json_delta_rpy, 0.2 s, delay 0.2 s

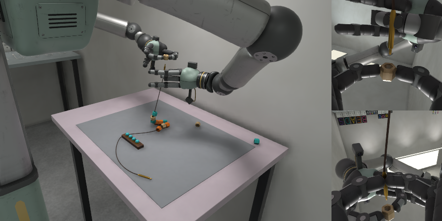R 440 -2 223, -33 95 0, -95 -33 1, 0, tips 0 -12 129, 23 84 143, 0 6 131, -23 78 145. L 441 -14 282, -32 -95 -6, 95 -32 -6, 17, tips 0 20 128, 23 -81 144, 0 -15 131, -23 -79 144. Base. Camera -137 -668 487, 60 67 -43, 75 -66 2

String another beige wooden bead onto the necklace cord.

{"left": {"position": {"x": -0.5, "y": 1.4, "z": -12.4}, "grip": 0.02}}
